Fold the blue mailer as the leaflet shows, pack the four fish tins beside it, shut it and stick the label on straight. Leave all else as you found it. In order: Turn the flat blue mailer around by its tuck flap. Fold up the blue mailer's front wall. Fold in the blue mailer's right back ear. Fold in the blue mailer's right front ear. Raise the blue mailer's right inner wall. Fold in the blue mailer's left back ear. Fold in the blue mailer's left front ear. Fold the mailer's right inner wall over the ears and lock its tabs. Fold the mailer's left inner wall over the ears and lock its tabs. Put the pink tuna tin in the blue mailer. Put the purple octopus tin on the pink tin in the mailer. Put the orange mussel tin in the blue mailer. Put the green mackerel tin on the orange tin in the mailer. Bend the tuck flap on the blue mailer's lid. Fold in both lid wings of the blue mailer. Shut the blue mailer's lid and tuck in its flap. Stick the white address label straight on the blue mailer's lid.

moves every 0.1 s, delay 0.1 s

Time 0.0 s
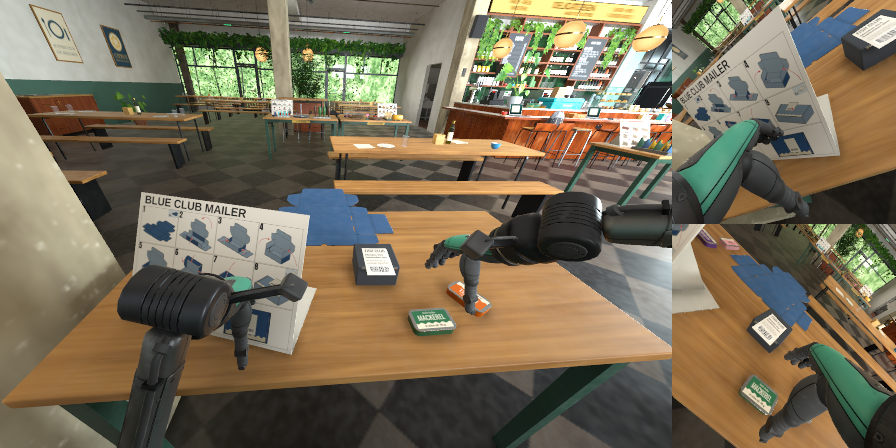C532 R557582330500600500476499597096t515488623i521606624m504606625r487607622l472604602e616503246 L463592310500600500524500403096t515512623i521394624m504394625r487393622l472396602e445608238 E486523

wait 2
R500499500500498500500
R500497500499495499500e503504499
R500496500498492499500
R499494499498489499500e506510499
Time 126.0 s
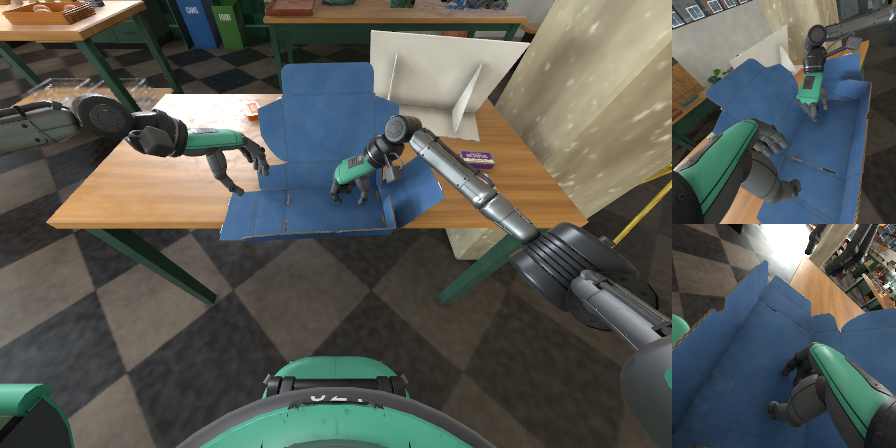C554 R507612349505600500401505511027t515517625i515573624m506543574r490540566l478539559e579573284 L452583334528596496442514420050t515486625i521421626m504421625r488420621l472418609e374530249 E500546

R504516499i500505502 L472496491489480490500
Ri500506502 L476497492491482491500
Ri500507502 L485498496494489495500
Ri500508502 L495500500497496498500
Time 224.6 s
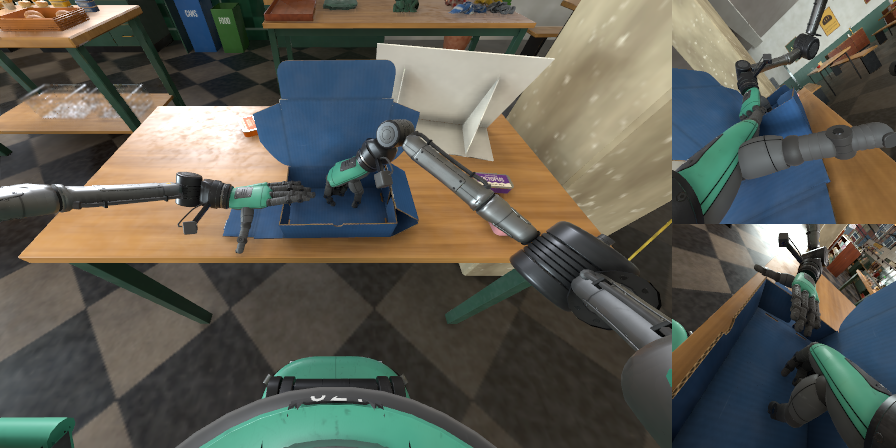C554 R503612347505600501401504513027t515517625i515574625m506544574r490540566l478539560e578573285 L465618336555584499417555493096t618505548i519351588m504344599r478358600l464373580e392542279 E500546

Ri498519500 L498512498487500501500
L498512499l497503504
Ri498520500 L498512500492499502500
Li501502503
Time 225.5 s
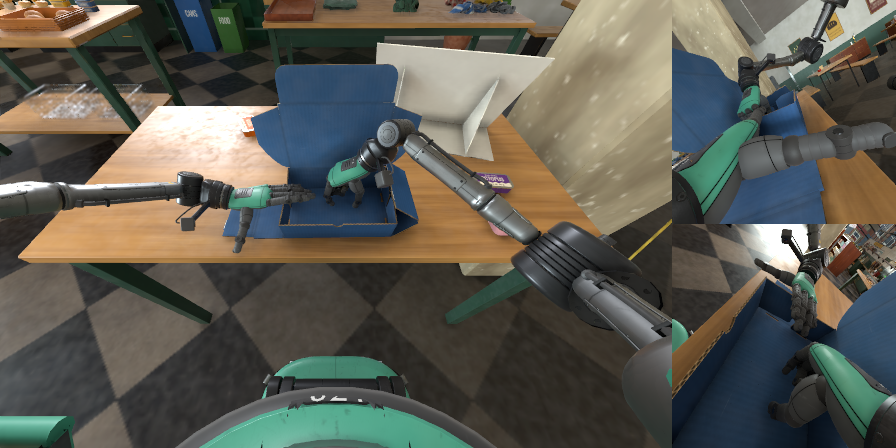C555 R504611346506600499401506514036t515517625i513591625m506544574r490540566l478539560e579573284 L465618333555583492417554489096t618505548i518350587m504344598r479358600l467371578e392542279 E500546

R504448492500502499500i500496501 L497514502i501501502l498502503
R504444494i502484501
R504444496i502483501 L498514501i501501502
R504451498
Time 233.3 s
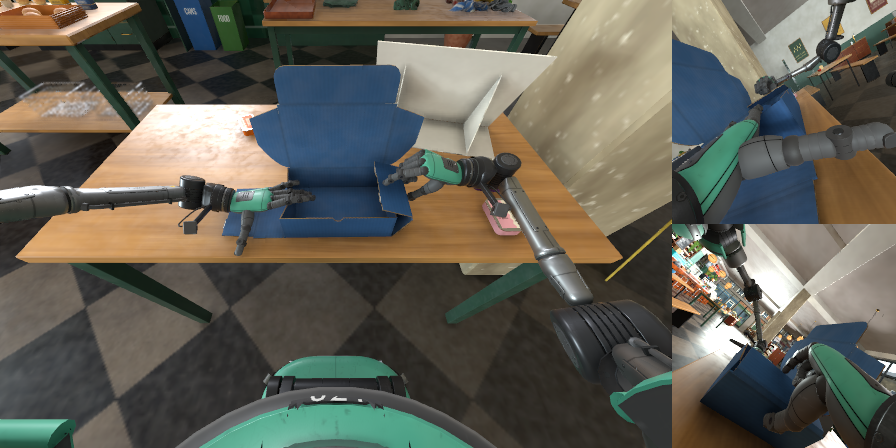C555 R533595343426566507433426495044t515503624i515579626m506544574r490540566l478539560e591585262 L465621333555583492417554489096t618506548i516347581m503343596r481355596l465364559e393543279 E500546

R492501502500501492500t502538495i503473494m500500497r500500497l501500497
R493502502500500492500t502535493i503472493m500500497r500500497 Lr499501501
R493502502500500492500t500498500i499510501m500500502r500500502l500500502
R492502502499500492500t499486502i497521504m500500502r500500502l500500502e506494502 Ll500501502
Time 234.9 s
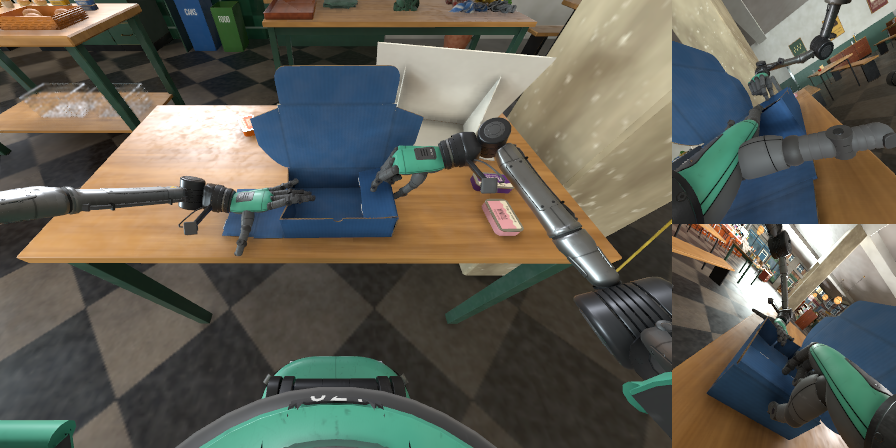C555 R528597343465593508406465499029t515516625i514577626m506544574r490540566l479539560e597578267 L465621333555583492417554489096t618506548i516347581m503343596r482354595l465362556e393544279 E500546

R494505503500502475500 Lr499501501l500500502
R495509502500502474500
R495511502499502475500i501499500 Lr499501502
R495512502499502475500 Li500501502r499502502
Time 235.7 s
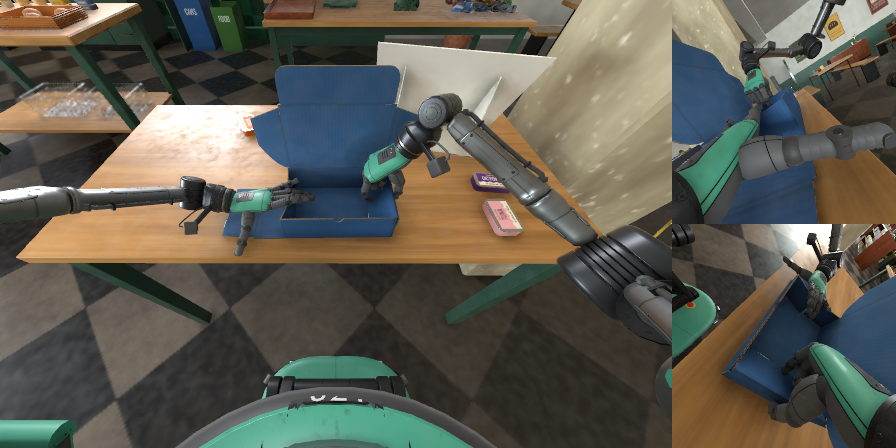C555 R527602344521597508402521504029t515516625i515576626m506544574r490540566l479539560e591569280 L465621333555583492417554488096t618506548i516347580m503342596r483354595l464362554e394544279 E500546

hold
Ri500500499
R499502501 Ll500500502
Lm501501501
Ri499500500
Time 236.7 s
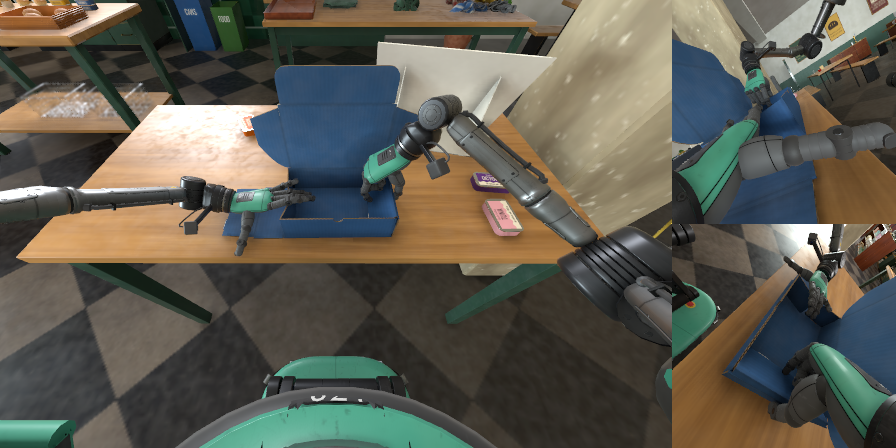C555 R527603344521597508402521504029t515517625i514577625m506544574r490540566l479539560e591569279 L465622333555583491417554488096t618506548i516347579m503343596r483354594l464362554e393544279 E500546

R504502503499500498500t500505500 Li500501502
R505503504500500498500t500507499i501491499
R505503504500500498500m500500498r500501499l500500499 Ll500500501
R506503504t500505499i501490499r500501498l500500498 Ll500500501
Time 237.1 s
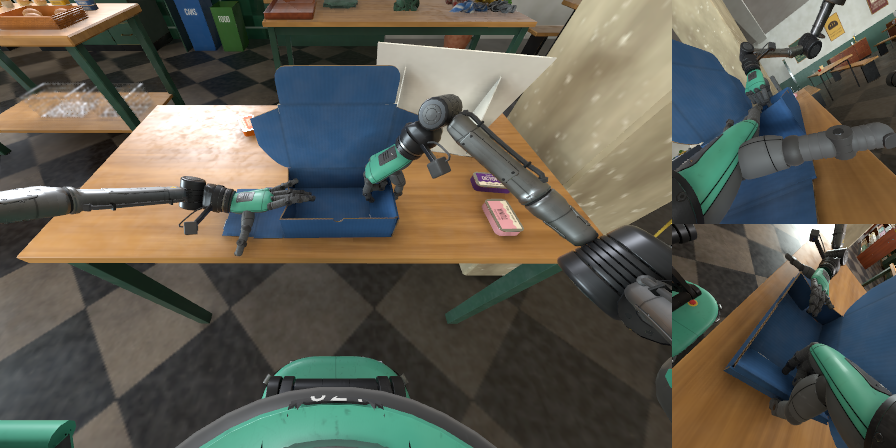C555 R529603344523597508403523504020t515524624i515574625m506544574r490540565l479539560e592569280 L465622333555583492417554488096t618506548i516346579m503343596r483354594l464362553e394544279 E500546

R505502504500500499500t501504499i501492499m500500498
R504505503500500500500t500504499
R502508502500500501500t500503500i500494499m500500499r500500499l501500499
R501510502500500502500t500503500i500494499m500500499
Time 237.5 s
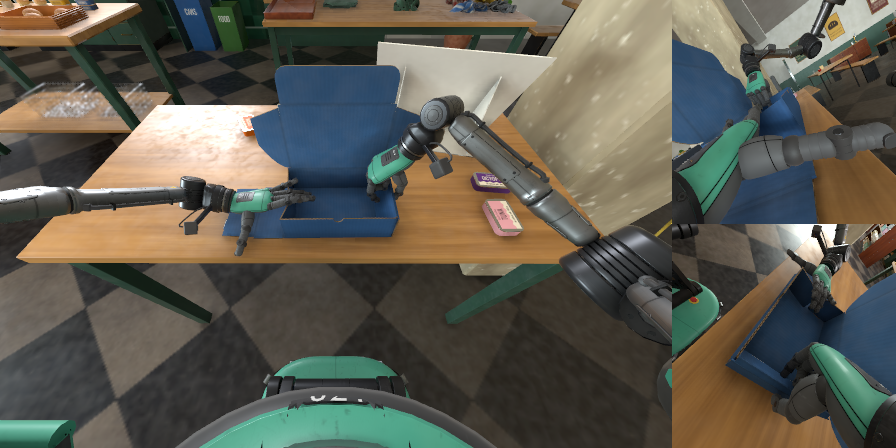C555 R530605345523597508403523504013t515528623i516568625m506544572r490541564l479539558e592569279 L465622333555583492417554488096t618506548i516346579m503343596r483354594l464362553e394544279 E500546

R500510502500500503500
R500508501t499495501i499503501m500500502r500500502l500500502
Rt499494501i499505501
Ri499505501m500500503r500500503
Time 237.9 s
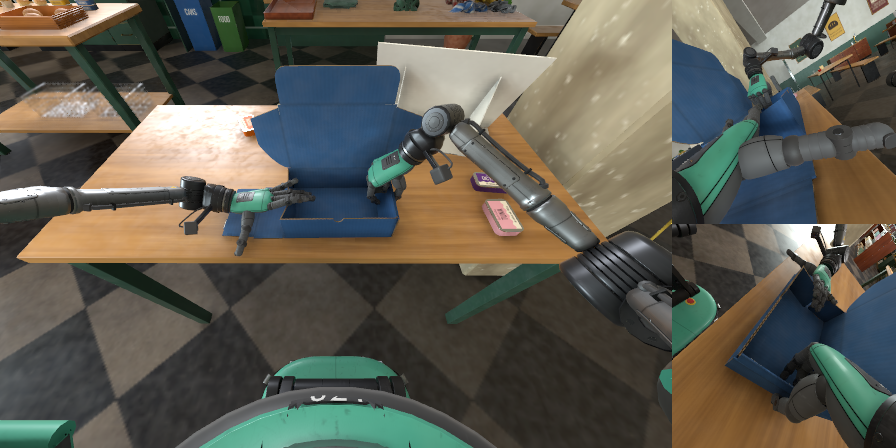C555 R530607345521597508402520504016t515526624i515569625m507544572r490541564l479539559e592570278 L465622333555583491417554488096t618506548i516346579m503343596r483354594l464362552e394544279 E500546

Rm499500503r500499503
R500501502m499500503 L500501502500500500500
Ri500499500
Rm500500502 Lr499501501l500500501
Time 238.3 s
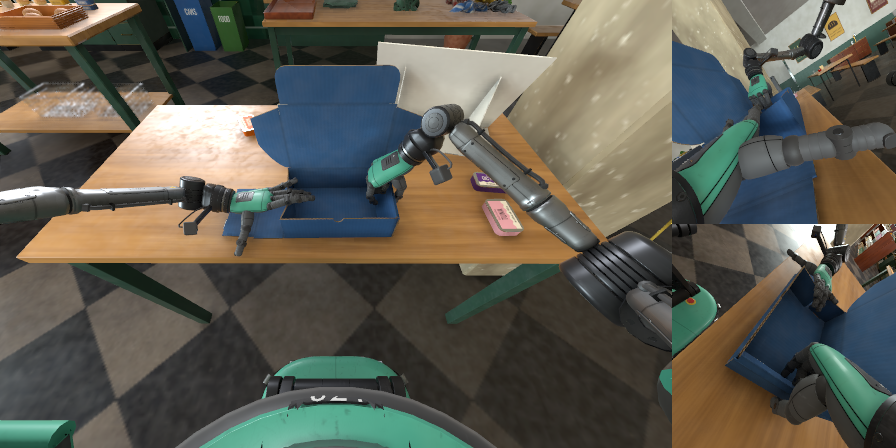C555 R530607345521597508402521504019t515523624i515572626m506543575r490540567l479539559e592570278 L465621333556583493417555489096t618506548i516347580m504343596r483354595l464362554e393544278 E500546

Ri500498500
Lr499501501
R501501500i500497500m500501500 Ll500500501
R501503500500500501500m500500499r499500500
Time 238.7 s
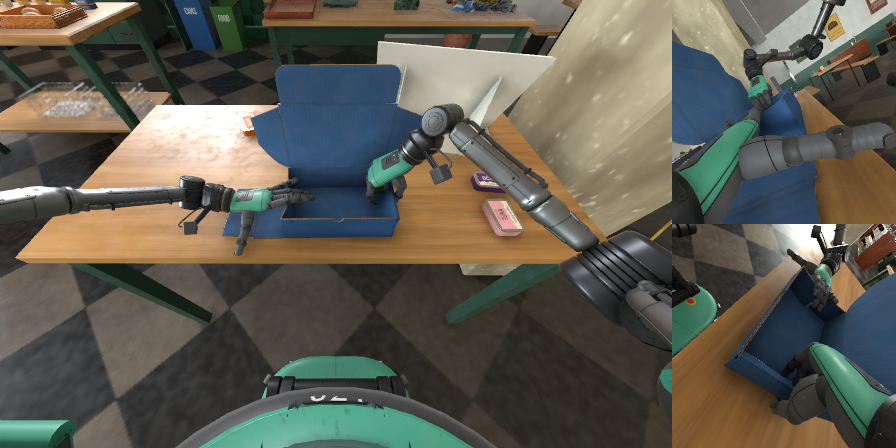C555 R530607345521597508402520504019t515523624i515572626m506544576r490540567l479539559e592570278 L465621333556583492417555489096t618506548i517347580m504343597r483355595l464362554e393544278 E500546

R501505499500500502500i500496499 Li500501502
R502506499500500502500m500500499r500500499 Lr499501501
R502508499500499502500 Lm501501501l500500501
R502510500500499503500
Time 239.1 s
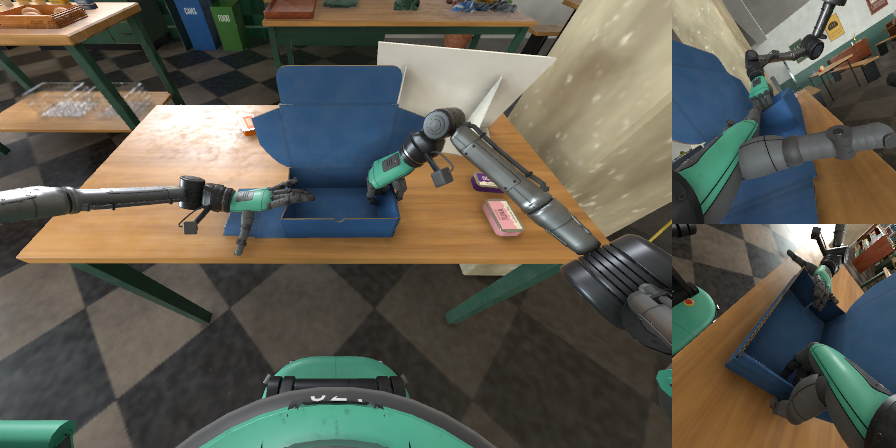C555 R530609345518598509402518503018t515523624i515569625m506544575r490540566l479539559e593571277 L465621333556583492417555489096t618506548i517347581m504343597r482355596l464362554e393544278 E500546

R501509500500500503500i500499500 Lr499501501l500500501
R501506500 Ll500500501
Ri500501500 Li500501502m501500500r498501501
Rt501501500 Ll500500501
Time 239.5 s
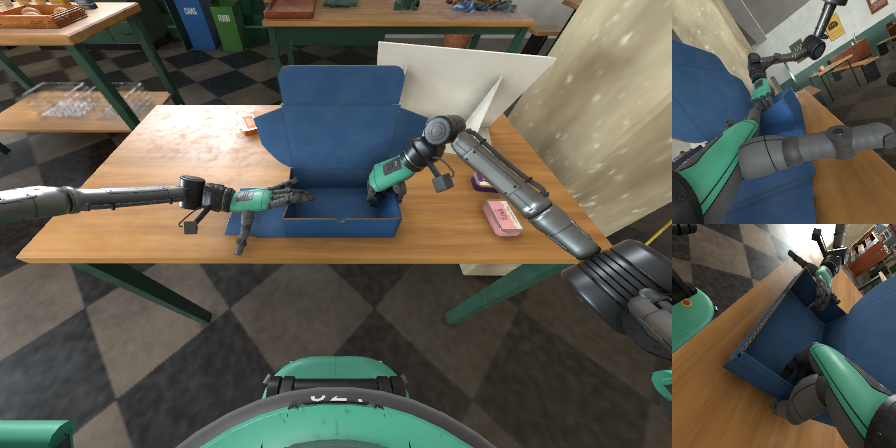C555 R530611345516598509401516503018t514523624i515568625m506544574r490540565l479539559e593572276 L465621333556583492417555489096t618506548i517347581m504344597r482356596l464362554e394544278 E500546

Rr500500501
Ll500500501
Ri500497500
Rt500501500 Ll500500501
Rt500500501i500497500
Rt500499500i500497500 Lm502500500
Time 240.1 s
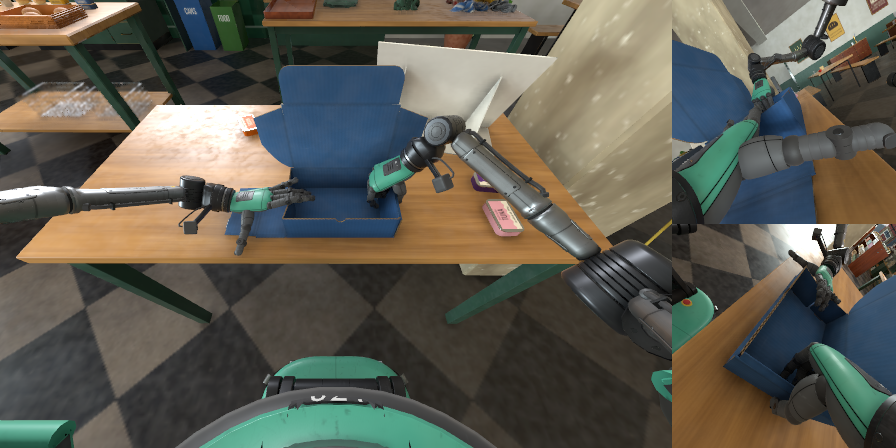C555 R530611344516598509401516503017t515523624i515567625m506544575r490541565l479539559e593572276 L465621333556583492417555489096t618506548i517347581m504344597r481356596l464362555e394544278 E500546

Rt500500499i500496501
Rt500500499i500496500
Li499501502
Rt501514498i502488496m500500499r500499500l500500499
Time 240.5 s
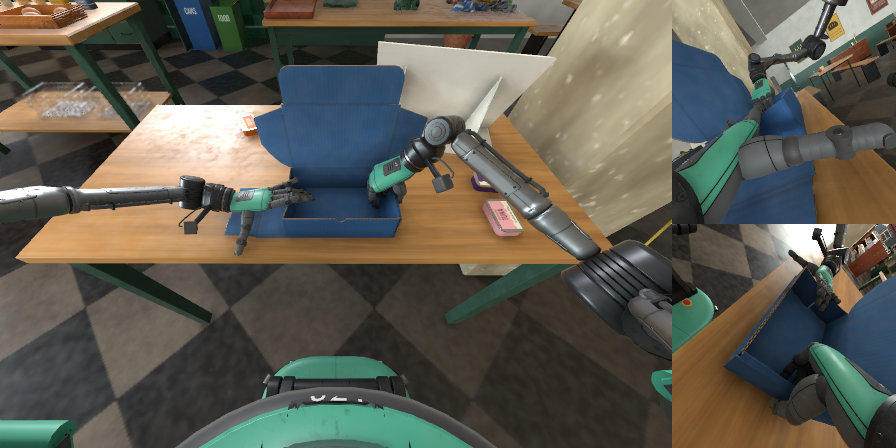C555 R530611344516598509401516503016t515523624i515564626m506544575r490541565l479539559e593572275 L465621333556583492417555489096t618506548i517347581m505344597r481356596l464362555e393544278 E500546

Rt503530491i505473488m500500497r500500497l500500498 Lr499501501
Rt505542481i507463479l501500497
Rt505540480i505475485m500500497
Rt505541479i504480488m500500497r500500497l501501497
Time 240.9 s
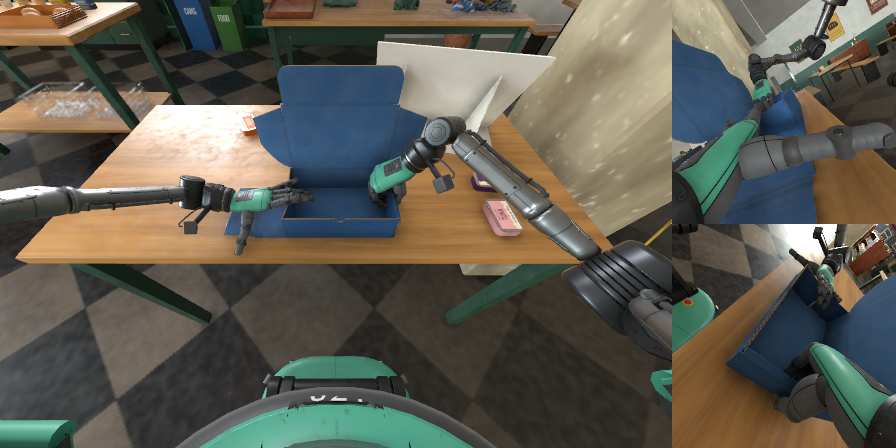C555 R530611344517598509401516503001t515530623i518547620m506544572r490542564l479539557e593572275 L465621333556583492417555489096t618506548i517347581m505344597r481356596l464362555e393544278 E500546

Rt506541479m500500497
Rm500500497r500500497 Lm501501501
Rm500500497r500500497l500500498 Ll499500501
hold
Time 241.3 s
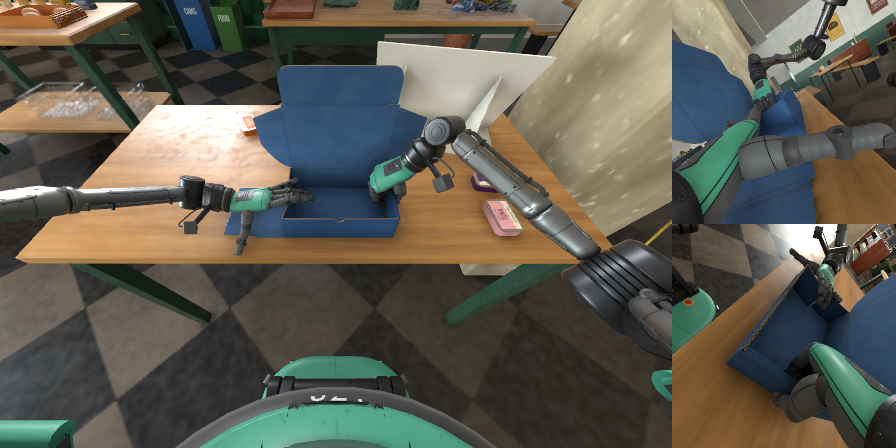C555 R530611344517598508401517503000t515531623i518548620m506544568r490543562l479540555e593572276 L465621333556583492417555488096t618506548i517347581m505345598r481356596l464362555e393544278 E500546

Ri504480488m500500497r500500497l500500498 Lm501500500
Ll500500501
Rt506541478m500500497r500500497l500501498 Li499501502
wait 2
Ri504481489m500501498r500500498l500501498 L500503499i498502503
Lm501499499e497510494
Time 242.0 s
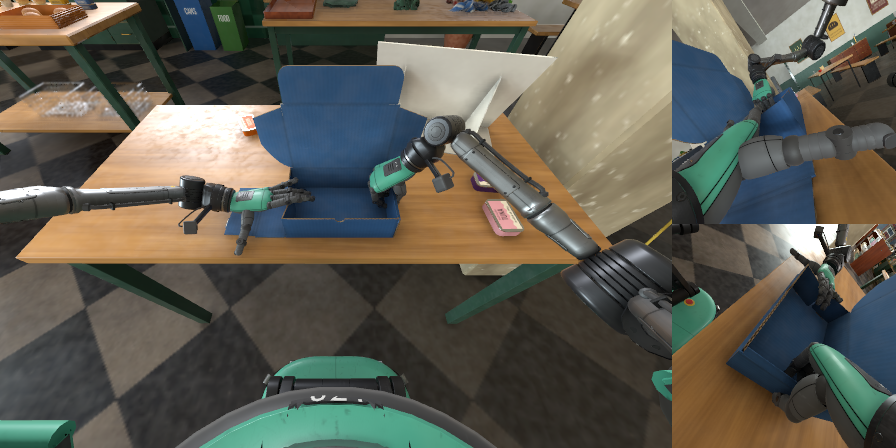C555 R530611344517598508402517503001t515530623i518548620m506545564r490544560l478542553e593572276 L465621333556583492417555489096t618506548i517347581m505345598r481356596l464362555e393544278 E500546

Lr500501501e494517489
Li499501502m501501501l499500501e494521487
Le495521488
Le497521488
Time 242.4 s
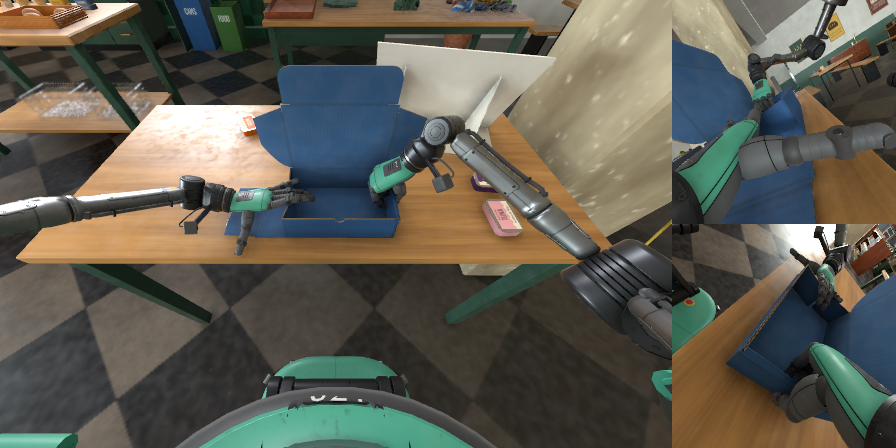C555 R530611344517598508402517503001t515530623i518548621m506546563r490545559l478543552e593572276 L465621333556583492417555489096t618506548i516347581m504345598r481356597l464362555e391551274 E500546

Rt507541478i504482490l500499499 Lr499500500e498521488
L499503499e499520488
Le500521489
Le502521489
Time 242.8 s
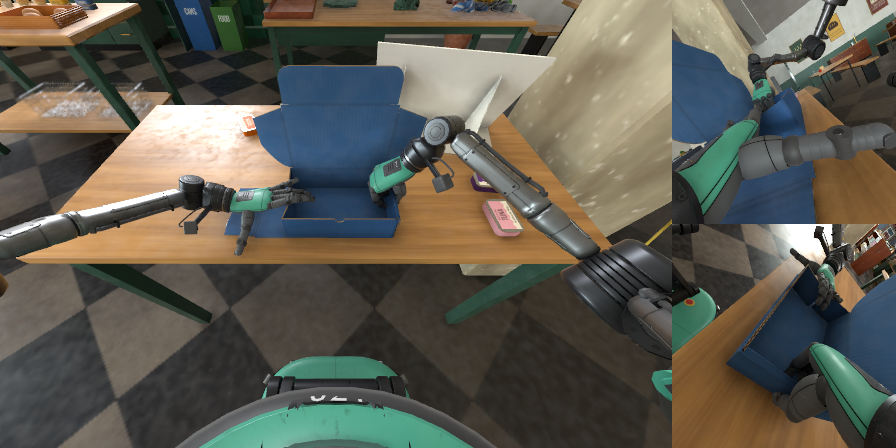C555 R530611344517598508402517503001t515530623i518548621m506546563r490545559l478542552e593572276 L465621333556583492417555489096t618506548i516347581m504346599r481356597l463362555e390559269 E500546

Lm501501501e503522489
L499503499499500501500e505522489
Li498501502e506523489
Rt508542477i504483490r500500498 Lm501500500e508522489
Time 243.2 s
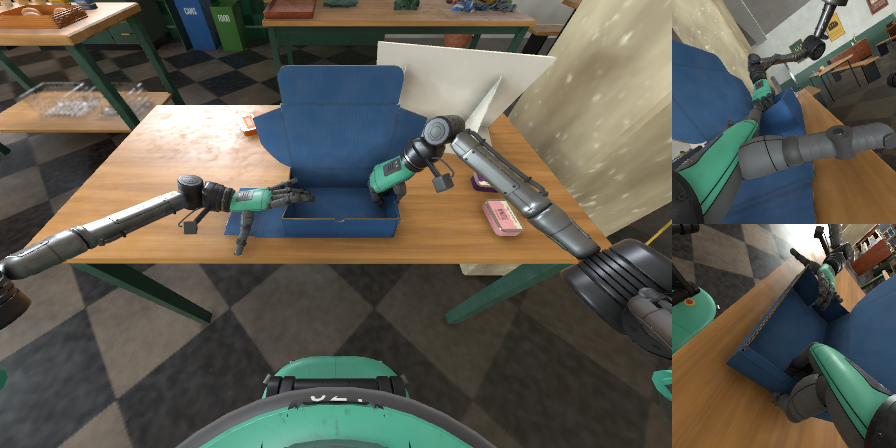C555 R530611344517598508402517503001t516530623i518548621m506546563r490545559l478542552e593572276 L465621333556583492417555489096t618506548i516347581m504346600r481356597l463362555e392567265 E500546

L500504499m501500500l499500500e510523490
Li499502504e511523490
Lr500499499e513525490
Li499502503e516525490
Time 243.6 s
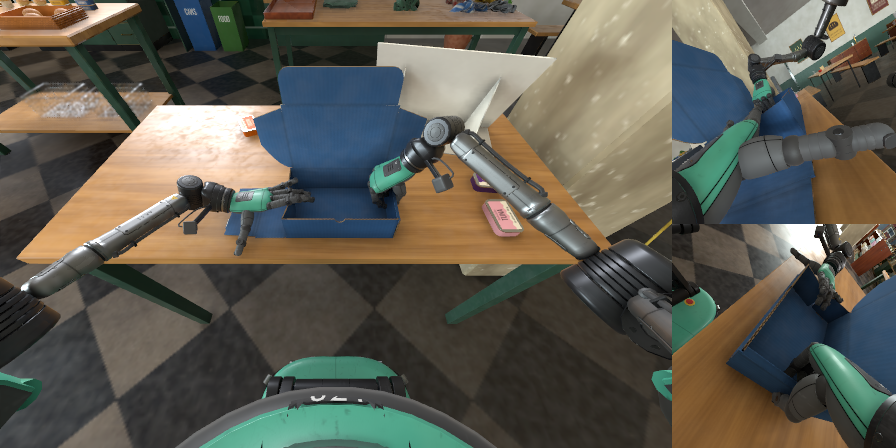C555 R530611344517598508402517502001t516530623i518548621m506546563r490545559l478542552e593572276 L465621333556582492417555489096t618506548i516346579m504347600r481356597l463362555e396576261 E500546

Ri504484491 Lr499502502l500500499e518525491
Lr499502502e521524492
L500504499499500501500l500500501e523524493
Lm501501501r499500500l499500500e526522493
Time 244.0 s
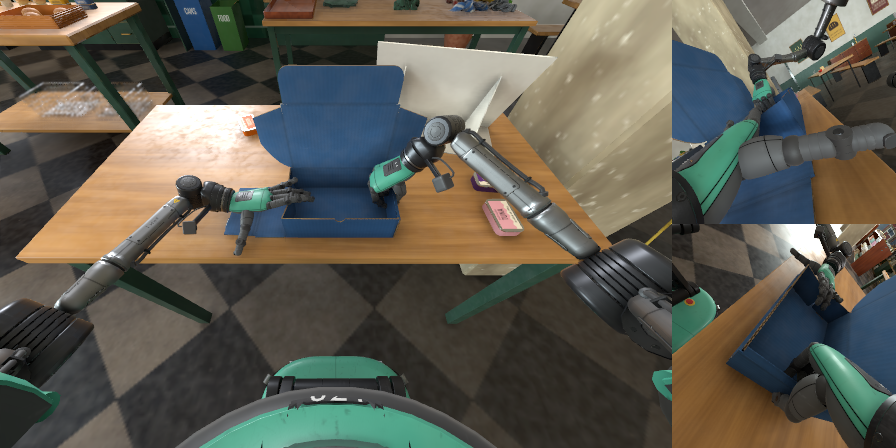C555 R530611344517598508402517502001t516530623i518548621m506546563r490545559l478542552e593572276 L465621333556582492417555489096t618506548i515347581m504346600r480357597l463362555e401583258 E500546

L500503499i499501502e527521494
Ri503485492r500499499 L501486498499498503500r499500500e515513493
L504464497499495505500e498503491
Rt508542476 L508453495499489510500i501501502r500501501l501500502e484496485
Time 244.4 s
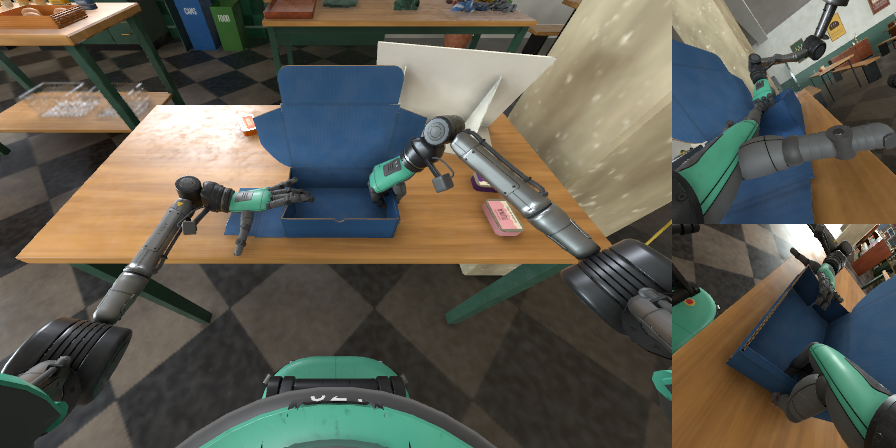C555 R530611344517598508401517503001t516532623i517549621m506546563r490545558l478542551e593572275 L466617333555583493417553487096t618506548i515347582m504347601r479357597l462362555e409590254 E500546

Ri504482490r500499498 L513458490500483515500e478494481
L517466487500480518500r500501501e480495481
L519469486501479518500e487496488
L519470487501478518500e493495497
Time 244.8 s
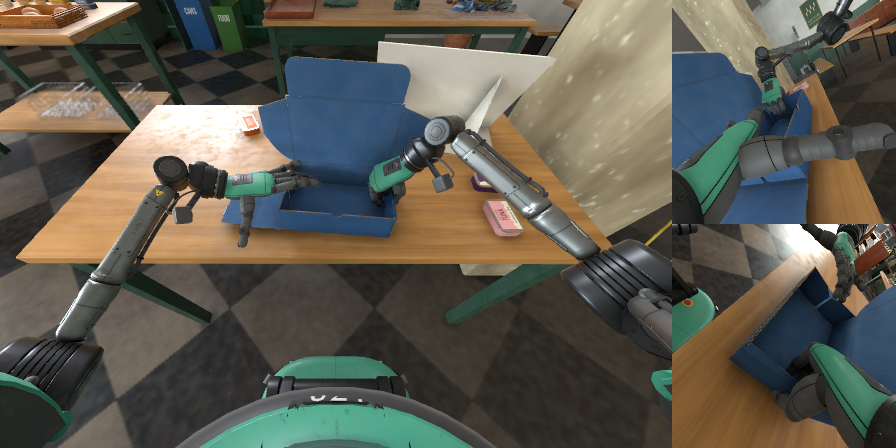C555 R530611344516598508401516503001t517532623i517550622m506546563r490544558l478542551e593572276 L470602329536593503412535467096t618506548i517348583m504348601r479358598l463363557e402588248 E500546

L519471487501478517500e497495508
L518472488501479517500e513503516
L517475489501480516500e550524517
L513480493500484512500e564530513
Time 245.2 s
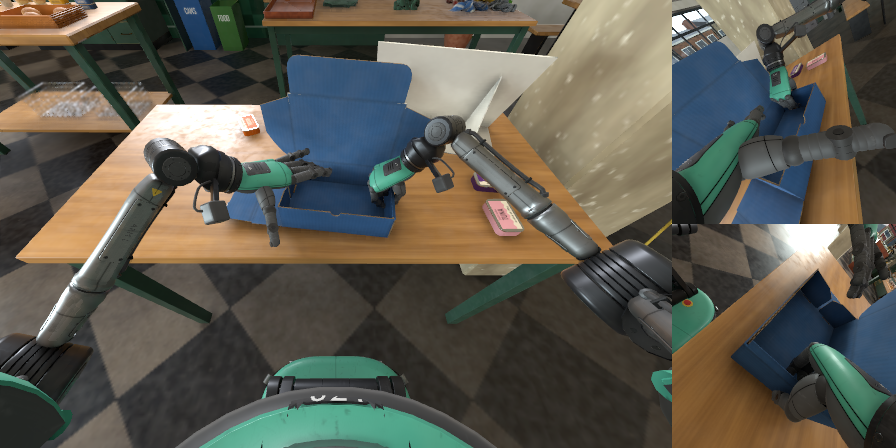C555 R530611344516598509401516503001t517532623i517550622m506546563r490544557l478542551e593572275 L476592325514598510418517445096t618506548i517348583m504348601r479358598l463363557e403588251 E500546

L507489496e544519506
L502497498499498503500
L499500500
hold
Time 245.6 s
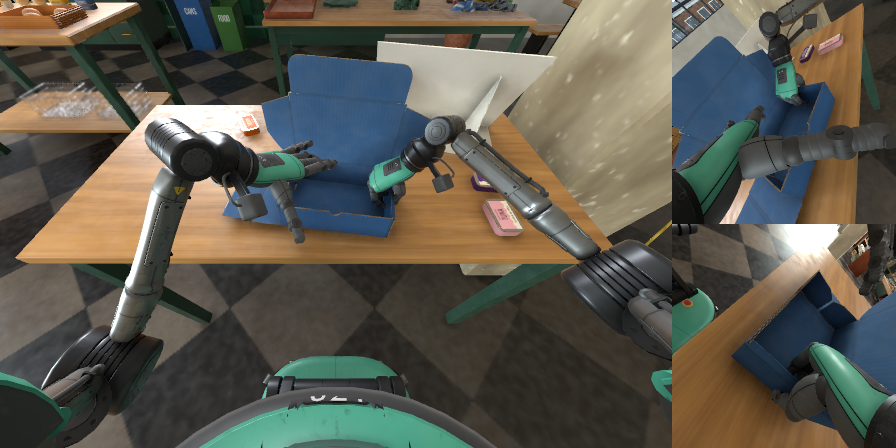C555 R530611344516598509401516503001t517532623i517550622m506546563r490544557l478542551e593572275 L479587323502599512426509434096t618506548i517348583m504348601r479358598l463363557e419596254 E500546

hold
Lt498493514i501504507m500506506r500502502
Lt476474550i504513519m500553524r502523515l500505513
Lt442446560i507528530m501600502r507575515l502538543
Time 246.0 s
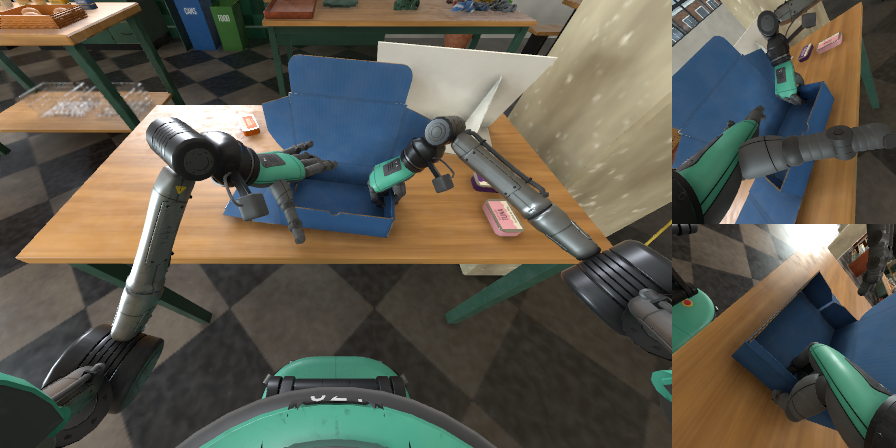C555 R530611344516598509401516503001t517532623i517550622m506546563r490544557l478542551e593572275 L479587323501599512425508434096t617502557i518350587m504352606r479360600l463363557e419595254 E500546

Lt423433536i509530527m501598460r510598477l508580537
Lt438442499i507526518m500556444r508574445l514591492
L500500500t469469488i505515508m500514463r504528448l511560458
Lt489488491i502509504
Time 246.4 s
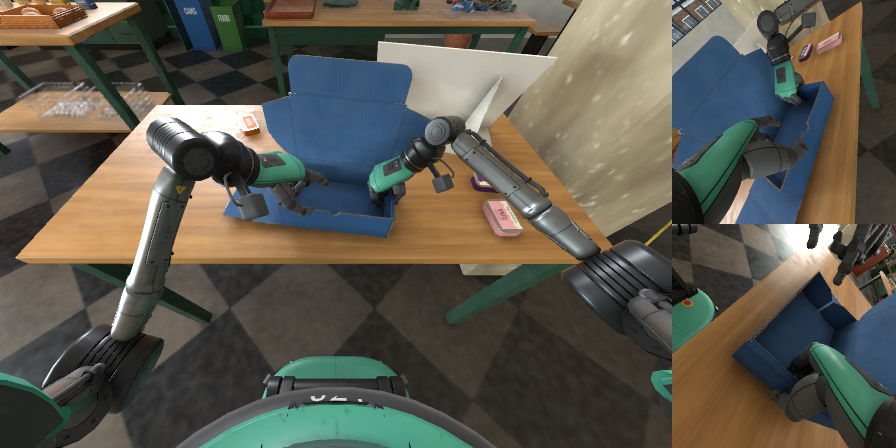C555 R530611344516598509401516503001t517532623i517550622m506546563r490544557l478542551e593572275 L479587323501599511425508434000t538431603i528384619m505460573r490463572l472457584e419595254 E500546

Lt498494495m500500494l503502485
L503500500t499496496m500499496r500500498l501499495
L515500500501503500500t500498497l501499496
L528500500501505500500t500499498l500500497
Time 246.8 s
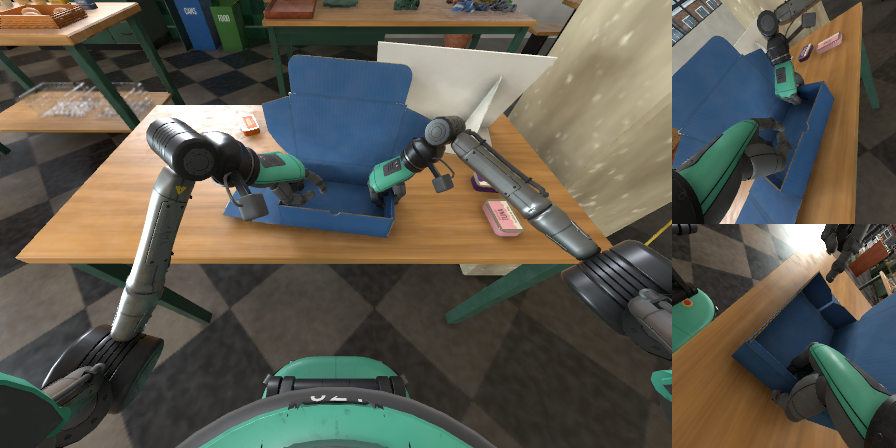C555 R530611344516598509401516503001t517532623i517550622m506546563r490544557l478542551e593572275 L480587323501599512425508434000t533422596i529390621m505460564r490462559l478462557e420596255 E500546

L536500500501507499500l500500499
L538500500500507499500l500500499
L538500500501507499500
L537500500501507500500
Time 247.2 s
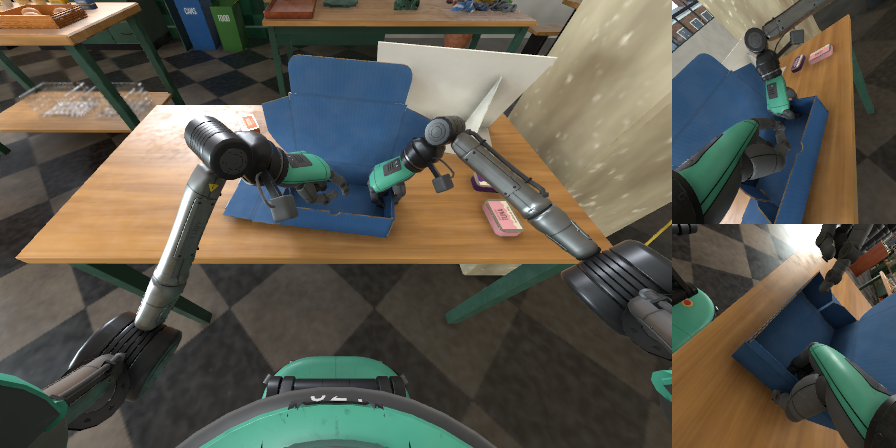C555 R530611344516598509401516503001t517532623i517550622m506546563r490544557l478542551e593572275 L493587323503599512420509441000t533422595i529390621m505460564r490462559l478462555e428595260 E500546

L536505500501506500500
L535511501500505499500
L533517501
L528519501
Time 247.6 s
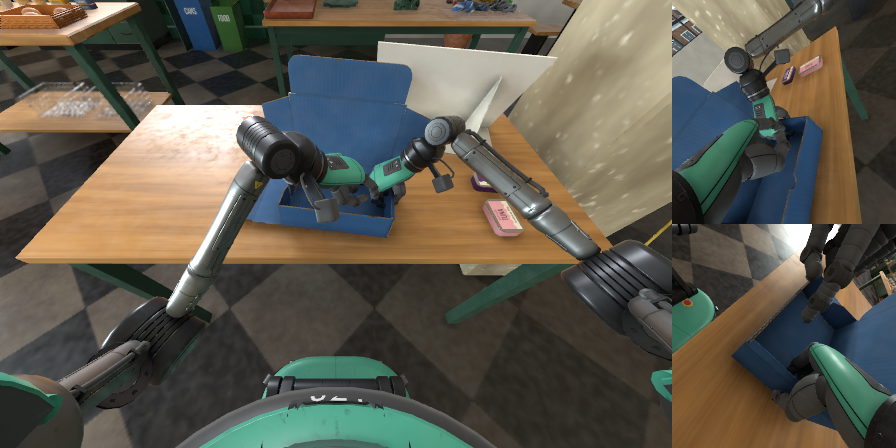C555 R530611344516598509401516503001t517532623i517550622m506546563r490544557l478542551e593572275 L508590324504599512415510448000t533422595i529390621m505460564r490462559l478462554e435595263 E500546

L518514500501500500500
Rt505540476i504481490 L507506500
hold
hold
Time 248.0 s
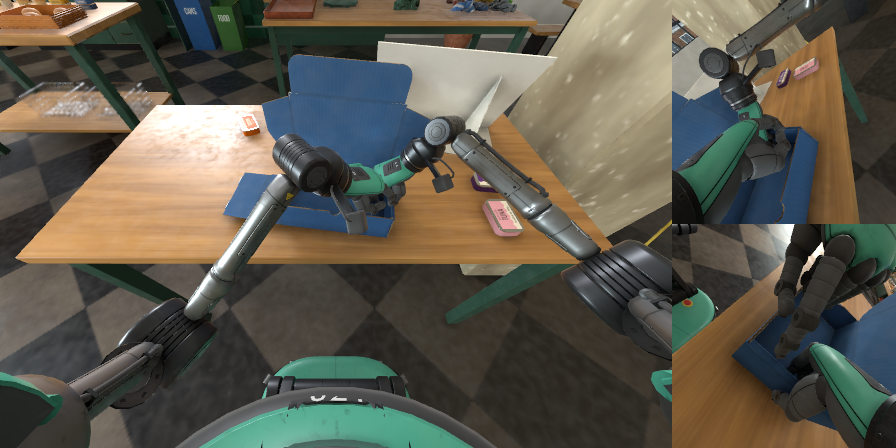C555 R530611344516598509401516503001t517533623i517550622m506546563r490544557l478542551e593572275 L514595324504599513415510448000t533422595i529390621m505460564r490462559l478462554e437596263 E500546

hold
hold
hold
L500499499
hold
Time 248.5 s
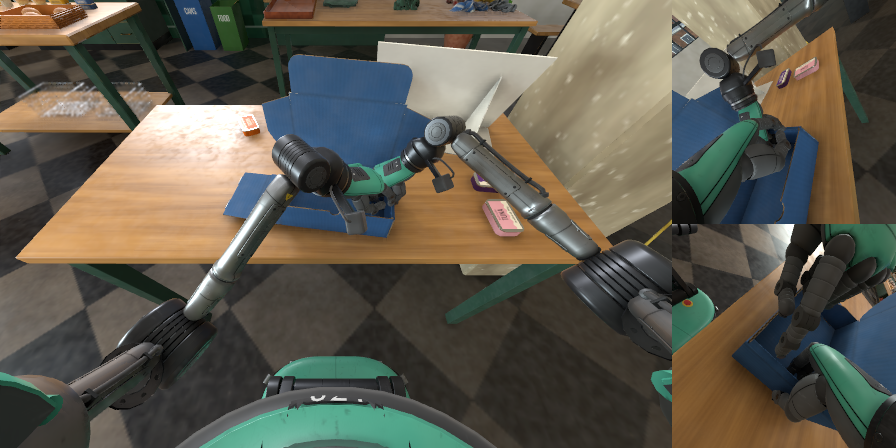C555 R530611344516598508401516503000t517533623i517550622m506546563r490544557l478542551e593572275 L514595324504599513415510448000t533422595i529390621m505460564r490462559l478462554e437596262 E500546

hold
hold
L503502500
L506504499
L505506499
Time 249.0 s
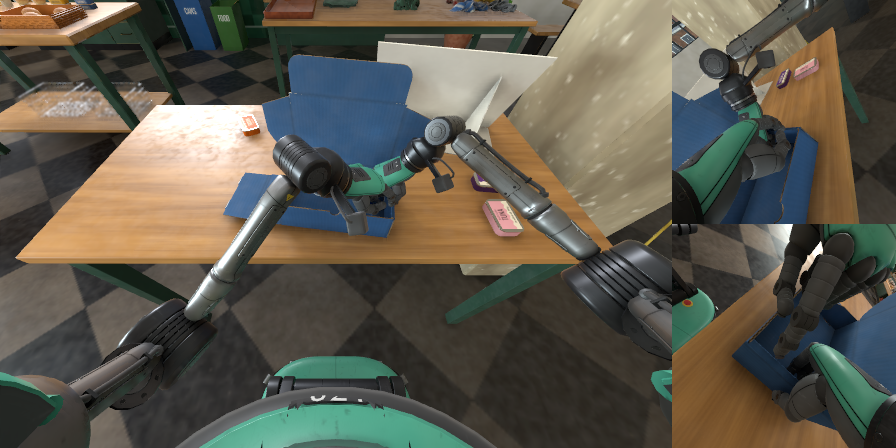C555 R530611344516598508401516503001t517533623i517550622m506546563r490544557l478542551e593572275 L515595323504599513415510448000t533422595i529390621m505460564r490462559l478462554e438596262 E500546

L502507500
L500508500
L500508500
L499509500
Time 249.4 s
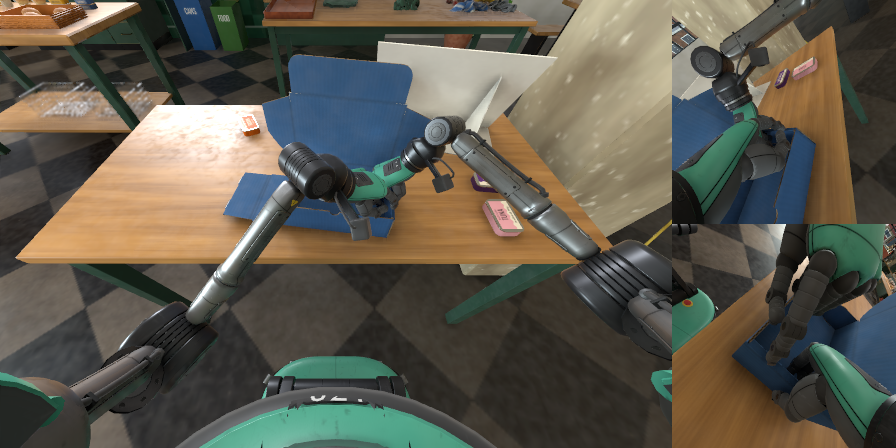C555 R530611344516598508401516503001t517533623i517550622m506546563r490544557l478542551e593572275 L516597323505599513415511448000t533422595i529389621m505460564r490462559l478462554e438596261 E500546

L499510500
hold
Li499504502
Li499507504
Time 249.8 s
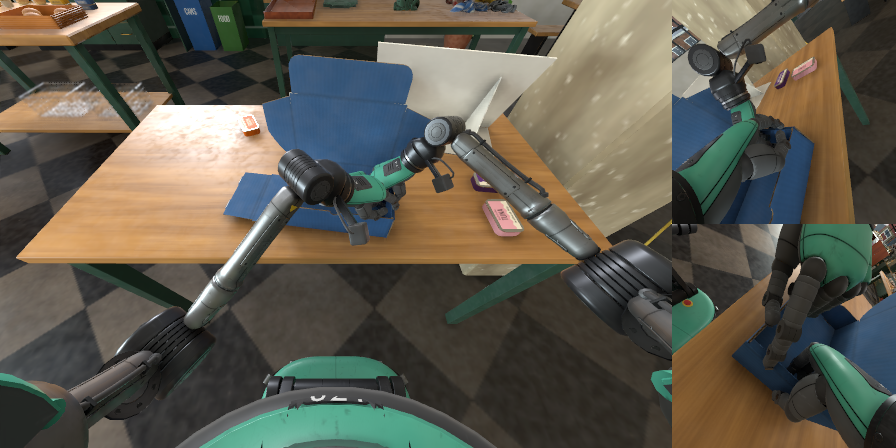C555 R530611345516598508401516503001t517533623i517550622m506546563r490544557l478542551e593572276 L516599323506599514415513448000t533422595i530384619m505460564r490462559l478462554e437597260 E500546

Li499508504
L499505501i499508503
L499501501i498508504
L499493501i498510504
L498490501i498512504
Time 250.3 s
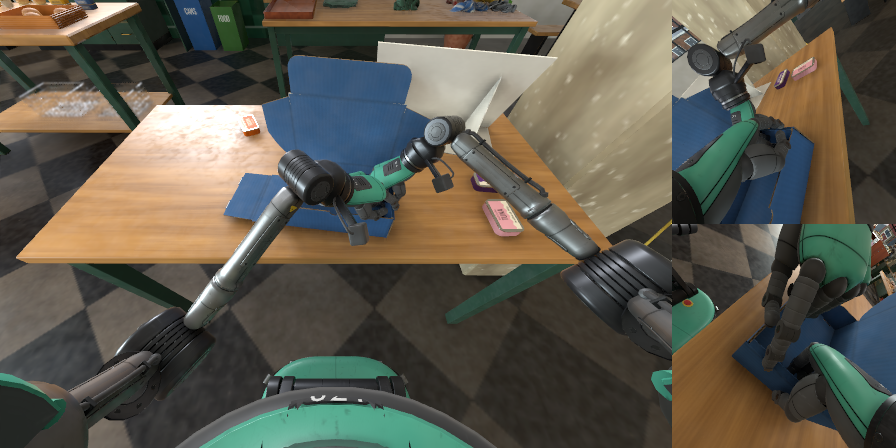C555 R530611344516598508401516503001t517533623i517550622m506546563r490544557l478542551e593572276 L516598323506599514415512448000t533422595i530385620m505460564r490462559l478462554e437597260 E500546

L498493501i498511503
L497499500
L497505500
L496508500
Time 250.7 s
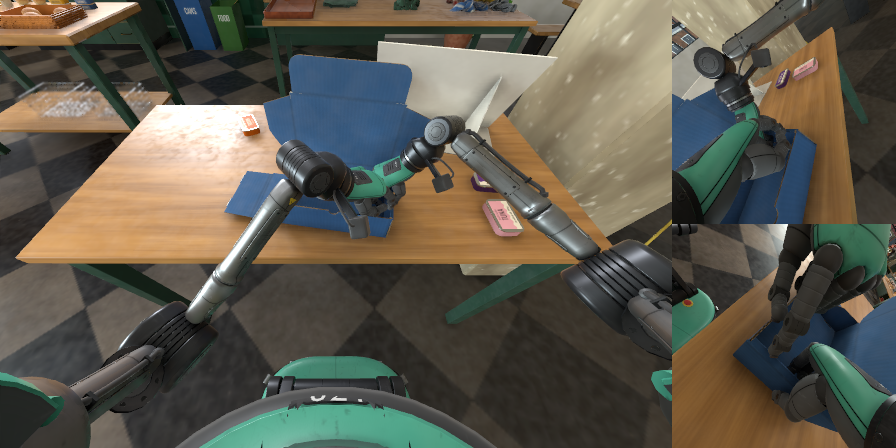C555 R530611344516598508401516503001t517533622i517550622m506546563r490544557l478542551e593572275 L515596323505599513415511448000t533422595i528396623m505460564r490462559l478462554e438596261 E500546

L496510500i500501500
L496512500i500502501
L496514500i499503501
L496515501i499504502
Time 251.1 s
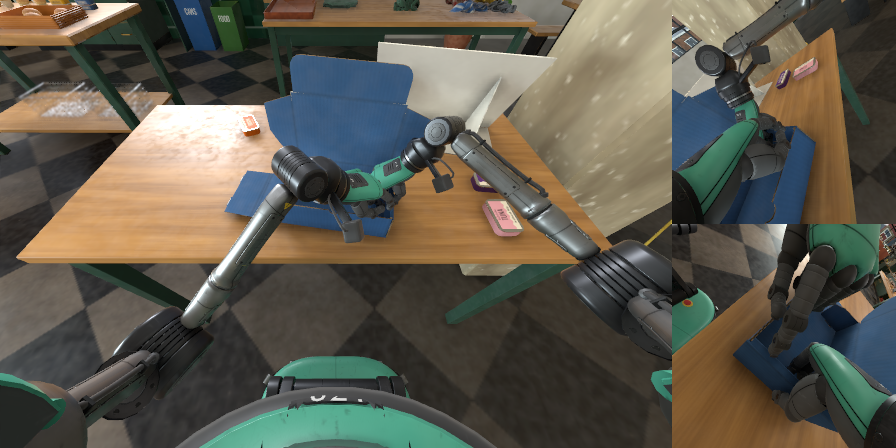C555 R530611345516598508401516503000t517533622i517551622m506546563r490544557l478542551e593572276 L514598323507599515415514449000t533422595i529390621m505460564r490462559l478462554e435598259 E500546

Li499505502
hold
hold
Rt504537480i504482491r500499499 L501511501i497509504
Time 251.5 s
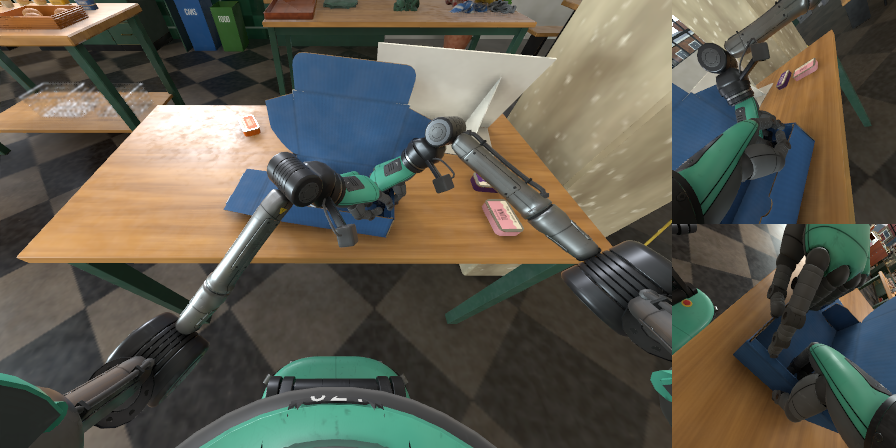C555 R530611345516598509401516503000t517533622i517551622m506546563r490544557l478542551e594572276 L513599323509598515415515449000t533422595i530387620m505460564r490462559l478462554e435598258 E500546

Rt503530485i502489495
Rt501522491i501495498 L502512501i497510504
Rt500516495i500498500r500500499
Rt500512496i500500501 L501512502
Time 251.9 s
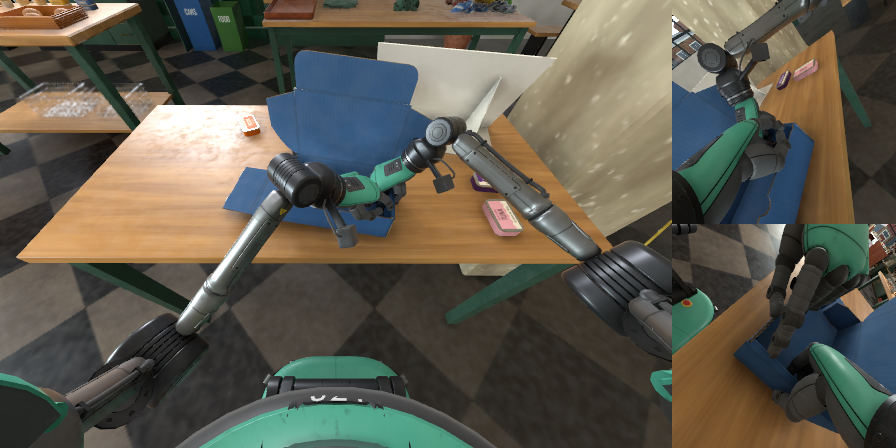C555 R530611345516598509401516503001t517533622i517552622m506546563r490543556l478542551e594572276 L514599323509598516415516449000t533422595i529387620m505460564r490462559l478462554e435598258 E500546

Rt500510497i500501500 Li498510504
Rt500508498 Li498511504
Rt500506499i500501500
Rt500505499
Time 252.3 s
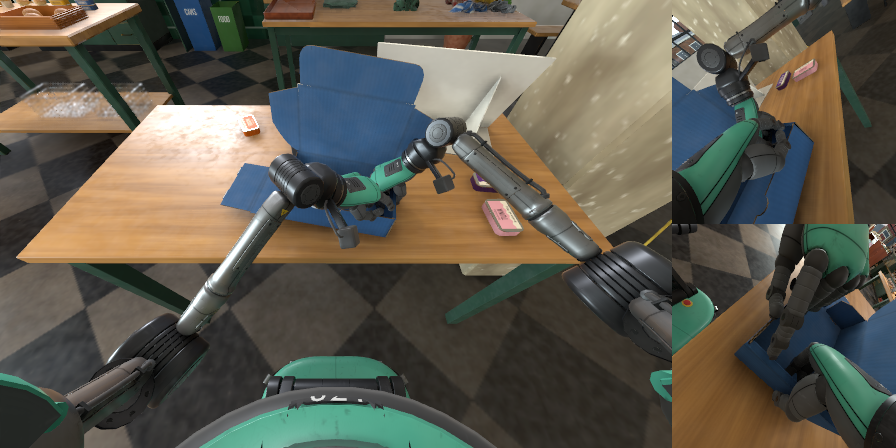C555 R530611345516598509401516503003t516532623i517554623m506546563r490543556l478542551e594572276 L514599323509598515415516449000t533422595i530386620m505460564r490462559l478462554e435598258 E500546

Ri499501501 Li497512504
Rt500506499i500497500
Li497513504
Li497514504
